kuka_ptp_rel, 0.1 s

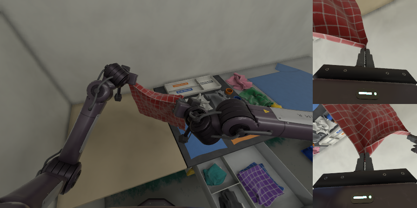R joints 82 57 -94 137 -41 -67 151, 499 -104 1187, 88 14 -45, 2 94 34, 2. L joints 30 15 -21 104 -19 -78 28, 663 142 1191, 79 3 -62, 15 96 23, 2. Torso joints 882. Base. Head 0 49. Camera 133 -1 1590, 66 0 -75, 0 -100 0

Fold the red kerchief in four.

R: PTP_REL {A1 -5.08, A2 -3.95, A3 3.26, A4 -0.49, A5 -0.95, A6 -5.52, A7 -1.42}
R: GRIP(3.0)
L: PTP_REL {A1 -2.17, A2 0.39, A3 2.90, A4 1.85, A5 -1.44, A6 0.02, A7 -1.32}
L: GRIP(2.8)
